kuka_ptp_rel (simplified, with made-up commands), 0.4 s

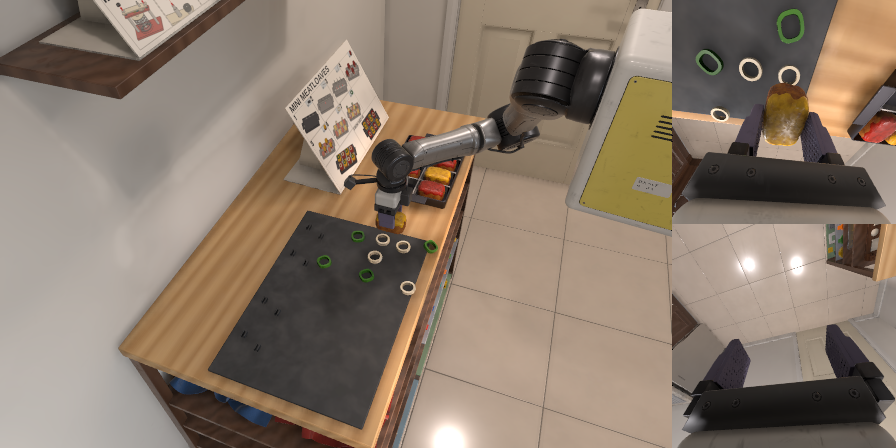R joints 104 8 -89 65 -79 98 -121, 598 5 520, 0 0 -100, 0 100 0, 94. L joints 46 7 127 126 141 97 -49, 37 508 117, 0 -1 -100, 100 9 0, 48. Torso joints 632. Base. Camera -783 179 992, 60 36 -72, 47 -88 -5

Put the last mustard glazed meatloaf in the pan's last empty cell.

L: PTP_REL {A1 8.29, A2 -3.54, A3 -7.92, A4 -5.54, A5 -7.76, A6 -7.12, A7 11.29}
L: GRIP(44.0)
